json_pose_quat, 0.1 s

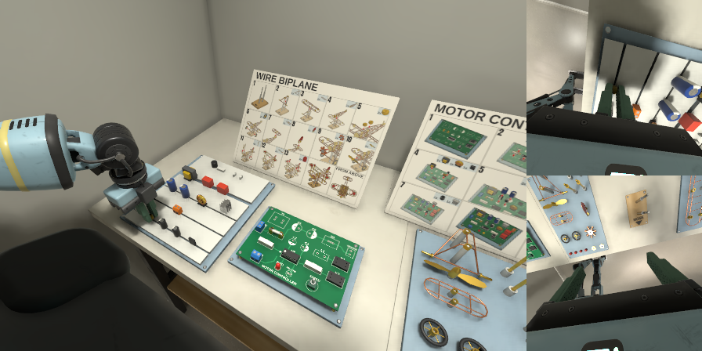R 413 -384 324, 0 0 -100, 0 -100 0, 110. L 355 487 20, 1 0 -100, 100 1 1, 9. Base. Head 31 41. Camera 174 44 489, 64 39 -66, 52 -85 0
{"right": {"position": [0.413, -0.384, 0.324], "rotation": [0.000, -1.000, 0.000, -0.001], "gripper": 0.110}, "left": {"position": [0.355, 0.487, 0.020], "rotation": [0.002, 0.703, 0.711, 0.002], "gripper": 0.009}, "base": [0.000, 0.000, 0.000], "head": [0.548, 0.720]}

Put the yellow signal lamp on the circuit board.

{"left": {"position": [0.357, 0.477, 0.046], "rotation": [0.001, 0.702, 0.712, 0.003], "gripper": 0.006}}
